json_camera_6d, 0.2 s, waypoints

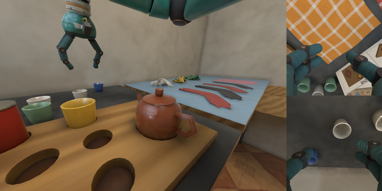R -221 -116 353, -22 85 48, -71 20 -68, 68, tips 0 -43 146, 12 41 147, -12 42 146. L -421 -34 2, -1 95 30, -99 -5 14, 38, tips 0 28 146, 12 -27 147, -12 -27 147. Base. Head -35 17. Camera 943, 0 -96 -29
{"right": {"position": [-0.221, -0.116, 0.353], "rotation": [0.671, 0.490, -0.556, -0.707, 0.198, -0.679], "gripper": 0.068, "thumb": [0.000, -0.043, 0.146], "index": [0.012, 0.041, 0.147], "middle": [-0.012, 0.042, 0.146]}, "left": {"position": [-0.421, -0.034, 0.002], "rotation": [-0.147, 0.299, -0.943, -0.989, -0.054, 0.137], "gripper": 0.038, "thumb": [0.000, 0.028, 0.146], "index": [0.012, -0.027, 0.147], "middle": [-0.012, -0.027, 0.147]}, "base": [0.000, 0.000, 0.000], "head": [-0.618, 0.299]}

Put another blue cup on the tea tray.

{"right": {"position": [-0.225, -0.125, 0.397], "rotation": [0.653, 0.495, -0.573, -0.726, 0.193, -0.661], "gripper": 0.068, "thumb": [0.000, -0.043, 0.146], "index": [0.012, 0.042, 0.147], "middle": [-0.012, 0.042, 0.147]}, "left": {"position": [-0.421, -0.034, 0.002], "rotation": [-0.147, 0.299, -0.943, -0.989, -0.054, 0.137], "gripper": 0.038, "thumb": [0.000, 0.028, 0.146], "index": [0.012, -0.028, 0.147], "middle": [-0.012, -0.027, 0.147]}, "base": [0.000, 0.000, 0.000], "head": [-0.616, 0.299]}
